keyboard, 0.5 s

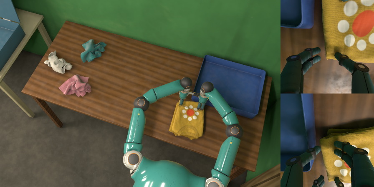R 349 1696 782, 0 100 0, -28 0 -96, 32, tips 0 -25 145, 12 24 146, -12 24 147. L 227 1700 818, 0 100 0, -28 0 -96, 34, tips 0 27 146, 12 -25 147, -12 -24 147. Base. Camera 1775, -3 89 46, 100 3 0

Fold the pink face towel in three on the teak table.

R> d2 r31 w6 x1 L> d2 r31 w6 x2
